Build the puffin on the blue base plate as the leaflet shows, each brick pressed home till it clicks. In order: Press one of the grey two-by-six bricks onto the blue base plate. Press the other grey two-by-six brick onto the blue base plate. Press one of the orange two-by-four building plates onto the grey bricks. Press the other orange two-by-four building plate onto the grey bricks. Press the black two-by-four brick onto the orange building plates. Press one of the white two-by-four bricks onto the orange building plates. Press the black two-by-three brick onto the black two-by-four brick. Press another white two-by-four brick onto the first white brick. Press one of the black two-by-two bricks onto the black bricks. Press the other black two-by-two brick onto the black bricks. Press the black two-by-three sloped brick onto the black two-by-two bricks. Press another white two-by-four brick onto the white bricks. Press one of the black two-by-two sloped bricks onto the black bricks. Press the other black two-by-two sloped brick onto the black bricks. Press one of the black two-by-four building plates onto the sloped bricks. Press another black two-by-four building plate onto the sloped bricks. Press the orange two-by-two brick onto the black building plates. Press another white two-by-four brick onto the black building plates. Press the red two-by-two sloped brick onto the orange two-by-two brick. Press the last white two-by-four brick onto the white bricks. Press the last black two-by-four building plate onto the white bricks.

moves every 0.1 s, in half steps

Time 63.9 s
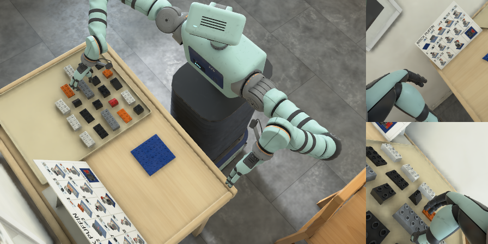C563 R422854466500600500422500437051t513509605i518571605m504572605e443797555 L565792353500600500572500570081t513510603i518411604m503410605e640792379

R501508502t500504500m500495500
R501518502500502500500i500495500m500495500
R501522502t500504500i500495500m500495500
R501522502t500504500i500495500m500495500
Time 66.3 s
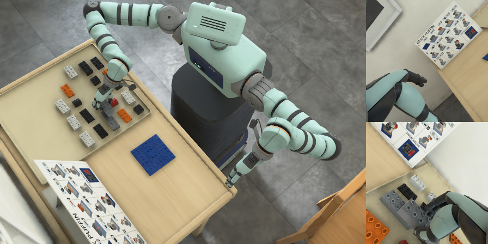C563 R448850439500600501422500437027t513519605i517558605m503558605e433809521 L565792353500600500572500570081t513510603i518411604m503410605e640792379

R570500431
R570498431497498499500
R570500431
R570500431
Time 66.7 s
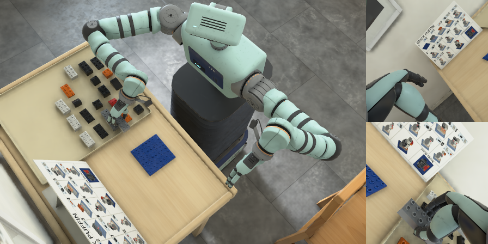C563 R464851423500600500423500437027t513519605i517558605m503558605e436810497 L565792353500600500572500570081t513510603i518411604m503410605e640792379

R571500432
R569500434
R568500432498498501500e550506413
R567500433e554510420
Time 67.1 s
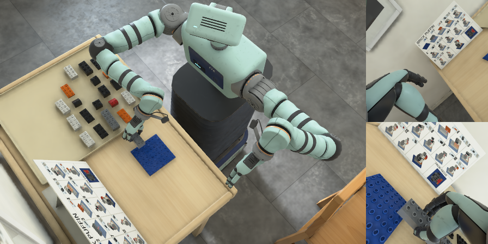C563 R479851407499600500423500436027t513519605i517558605m503558605e445809476 L565792353500600500572500570081t513510603i518411604m503410605e640792379

R563504438e556508430
R553510449e549514446
R541516463
R522520479
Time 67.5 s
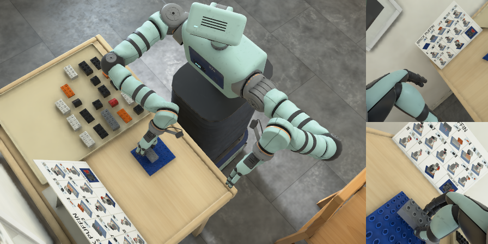C563 R491854395499600500423500436027t513519605i517558605m503558605e457811463 L565792353500600500572500570081t513510603i518411604m503410605e640792379

R509520492
R503512501
hold
R499496503
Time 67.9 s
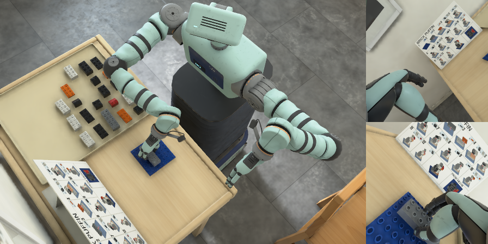C563 R493858393499600500423499436027t513519605i517558605m503558605e458813462 L565792353500600500572500570081t513510603i518411604m503410605e640792379

hold
hold
R499500503
R499504503499500498500
R499504503
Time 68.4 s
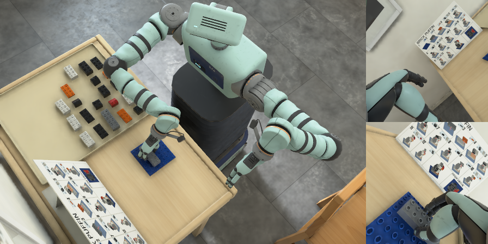C563 R492858393500600499423500436027t513519605i517558605m503558605e458814462 L565792353500600500572500570081t513510603i518411604m503410605e640792379

R499504503
hold
hold
R499504503t502521494i500486496m500493497
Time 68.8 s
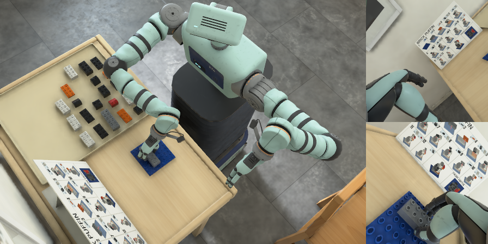C563 R492859393500600499423500436027t513519605i517558605m503558605e458815463 L565792353500600500572500570081t513510603i518411604m503410605e640792379

R499508503t503531489i499480493m500489496
R499512503t503533487i499479492
R499518503t503534486i499478492m501488496
R499520503
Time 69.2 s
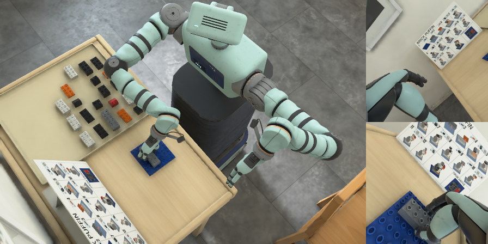C563 R492860393500600499423499436025t512519604i516557605m503558605e458815463 L565792353500600500572500570081t513510603i518411604m503410605e640792379

R499522503t504534486i501478492m501489496
hold
hold
R499514503
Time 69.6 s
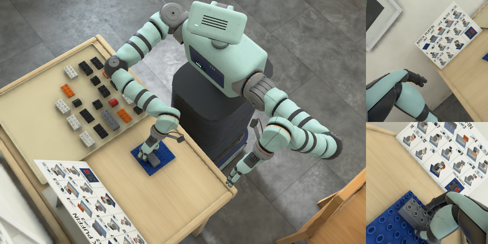C563 R492860393500600498423499436025t513519604i518557605m504557604e458816463 L565792354500600500572500570081t513510603i518411604m503410605e640792379

R499508503
R501504502
R501500502
hold
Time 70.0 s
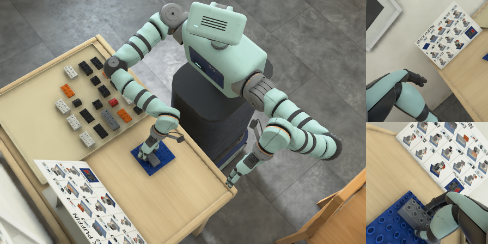C563 R492860393500600499423500436025t513519604i518557605m504557605e458815462 L565792353500600500572500570081t513510603i518411604m503410605e640792379

hold
Rt503527491i499483494m500491497
R499500503t501509498i499494499m500497499
R499498503t500499500i500501500m500501500
Rt500499500i500501500
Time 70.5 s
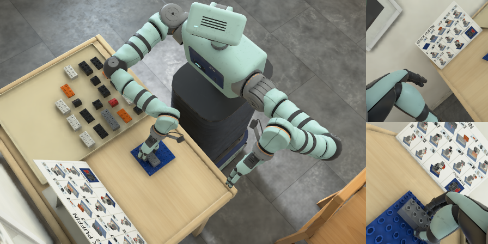C563 R492860393500600499423500436029t513517605i518558605m504559605e458815463 L565792353500600500572500570081t513510603i518411604m503410605e640792379

R502496503t500499500i500502500m500502500
R502492503t500499500i500502500m500502500
R500476504t500495500i500505500m500506500
R495462503496500498500t500492500i500508500m500509500
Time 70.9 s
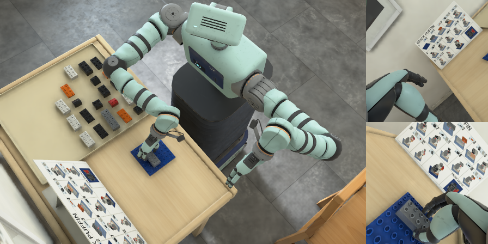C563 R492856393501600499423500436036t513514605i518562605m504563605e458813462 L565792353500600500572500570081t513510603i518411604m503410605e640792379

R474466500493500493500t500495500m500506500
R454480498489502490500
R462500500491502494500
R479516501495500496500t500501500
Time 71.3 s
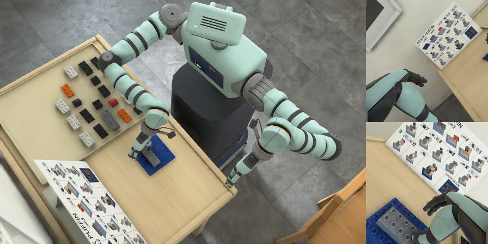C563 R485854392506600493423500436045t513510605i518567605m504567605e453814468 L565792353500600500572500570081t513510603i518411604m503410605e640792379

R493520500
R501518502
R502516503
R499524503
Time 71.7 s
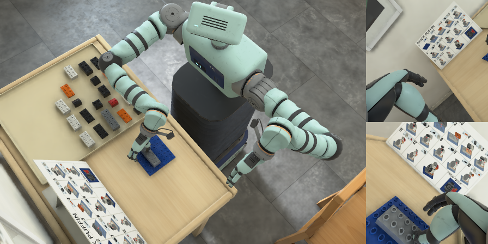C563 R485857392507599492423501436044t512511604i518568605m504567605e452816469 L565792354500600500572500570081t513510603i518411604m503410605e640792379

R499526503
R498528501
R498528501t501499501
R499522503
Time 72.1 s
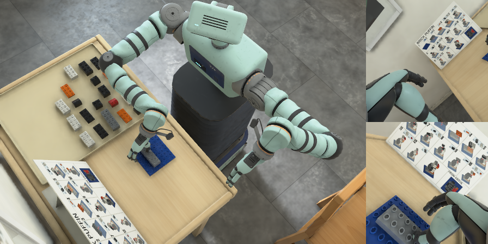C563 R485857392508599493423502436043t512512604i518568605m504567605e452817469 L565792354500600500572500570081t513510603i518411604m503410605e640792379

R499504503
R501482502t501499501
R501472502t501499501
R502470503
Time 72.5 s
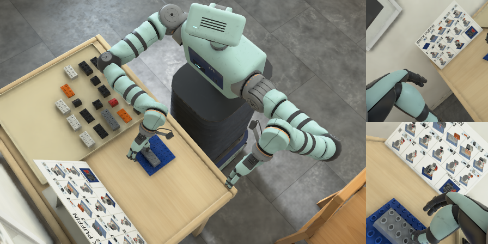C563 R484854391507599493423501436045t513510605i518568605m504567605e452815468 L565792353500600500572500570081t513510603i518411604m503410605e640792379

R511480495t500500499
R518492484
R521502477
R522506475
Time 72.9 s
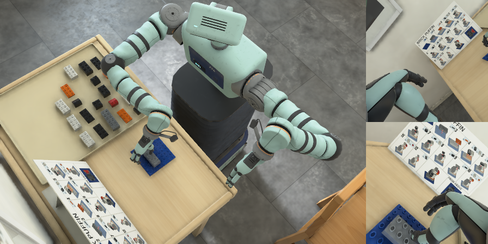C563 R488853387507600493423500436044t513511604i518568605m504567605e455814465 L565792353500600500572500570081t513510603i518411604m503410605e640792379

R516510483
R505514497
R500518504
R500518504
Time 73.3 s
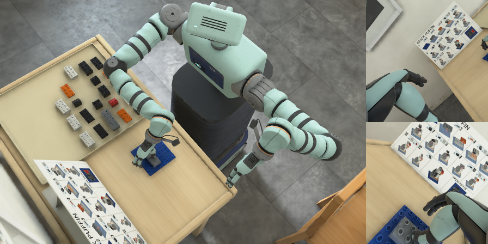C563 R490856386507599492423500436044t513511604i518568605m504567605e458816463 L565792353500600500572500570081t513510603i518411604m503410605e640792379

R501516502t500500501
R501522502
R499526503t500500501
R497526502
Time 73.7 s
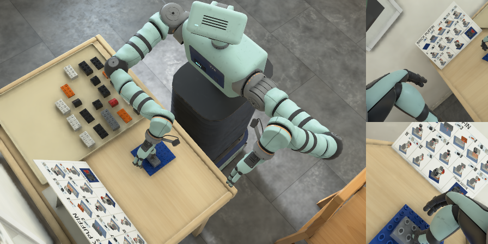C563 R490857386508599493423501436043t513512604i518568605m504567605e458817463 L565792354500600500572500570081t513510603i518411604m503410605e640792379

R497528502
R498524501
R498502501
R498482501t500499502
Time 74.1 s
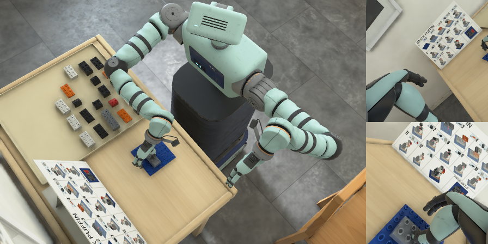C563 R490857386508599494423502436044t513511604i518568605m504567605e458817463 L565792353500600500572500570081t513510603i518411604m503410605e640792379

R499470503
R501468509t499500500
R494480518t500500499
R486494523
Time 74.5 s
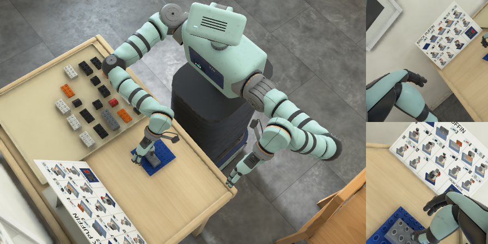C563 R489852387507599492423500436044t512511605i518568605m504567605e456813463 L565792353500600500572500570081t513510603i518411604m503410605e640792379

R477502528
R476506529
R484510519
R495516510e499522506
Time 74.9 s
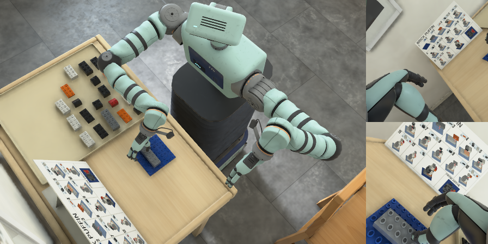C563 R484855392507599492423500436044t513511604i518568605m504567605e452815468 L565792353500600500572500570081t513510603i518411604m503410605e640792379

R500518504
R501516502
R501516502
R499520503
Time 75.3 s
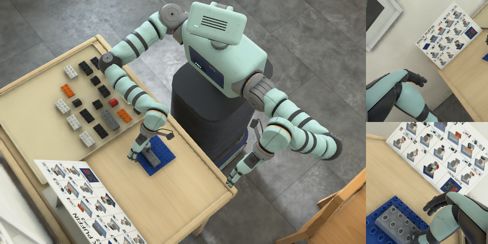C563 R485857392507599492423501436044t512511604i518568605m504567605e452818469 L565792354500600500572500570081t513510603i518411604m503410605e640792379

R499524503
R498526501
hold
R498522501t501499501
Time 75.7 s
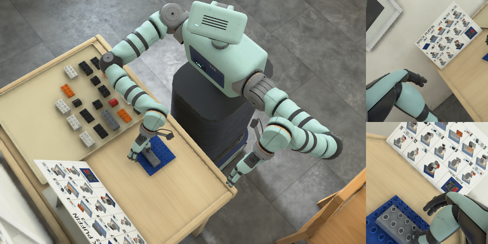C563 R485857392508599493423502436044t512511603i518568605m504567605e452818469 L565792354500600500572500570081t513510603i518411604m503410605e640792379

R499502503t501499502
R499478503
R499460503
R500452504
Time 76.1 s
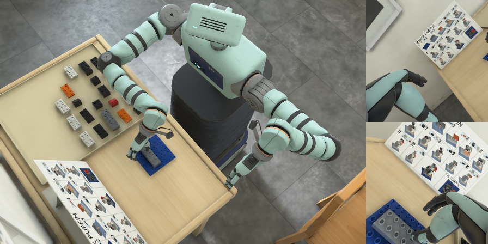C563 R484852392507599493423501436045t513510605i518568605m504567605e452815468 L565792353500600500572500570081t513510603i518411604m503410605e640792379

R503466505t500501499
hold
hold
hold
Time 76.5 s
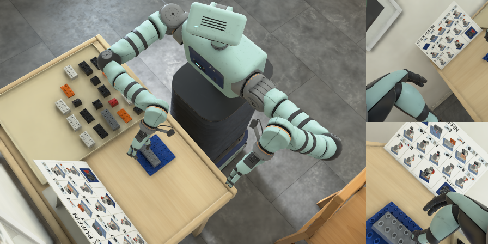C563 R485850392507599492423500436044t513511604i518568605m504567605e452813468 L565792353500600500572500570081t513510603i518411604m503410605e640792379

hold
hold
R500496504
hold
hold
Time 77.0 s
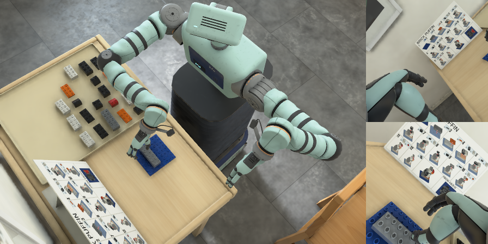C563 R485849392507599492423500436044t513511604i518568605m504567605e452813468 L565792353500600500572500570081t513510603i518411604m503410605e640792379

hold
R494510499
R491522496
R493524497
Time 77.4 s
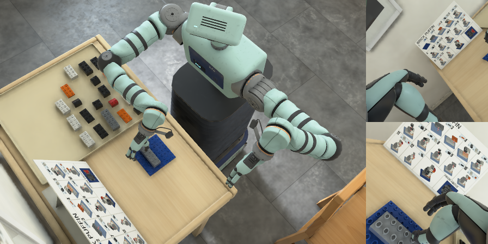C563 R483853391507599493423500436044t513511604i518568605m504567605e452814468 L565792353500600500572500570081t513510603i518411604m503410605e640792379

R497522499
R499520503498498501500
R500518504
R499516503
